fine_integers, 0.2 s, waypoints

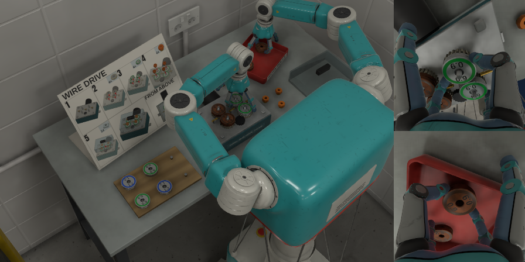R 583 -385 24, 0 0 -100, -99 15 0, 43, tips 0 -27 122, 76 0 122, 0 29 122, -76 0 122. L 409 -72 98, 1 0 -100, 19 -98 0, 43, tips 0 27 122, 78 0 121, 0 -29 123, -78 0 121. Base. Camera -376 769 1453, 46 -38 -80, -66 -75 -1
58264,-38496,2377,-20469,23758,18,4268,0,-2727,12226,7567,0,12197,0,2881,12234,-7569,0,12195,40945,-7154,9800,31270,2923,117,4262,0,2740,12198,7769,0,12124,0,-2861,12254,-7755,0,12078,0,0,0

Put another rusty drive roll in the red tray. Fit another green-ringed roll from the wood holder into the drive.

58264,-38496,1777,-20503,23706,-7,2840,0,100,10666,7558,0,12204,0,-1011,9738,-7560,0,12202,40945,-7154,9600,31266,2780,205,2799,0,-148,10601,7760,0,12131,0,1252,9551,-7597,0,12202,-1,-1,0
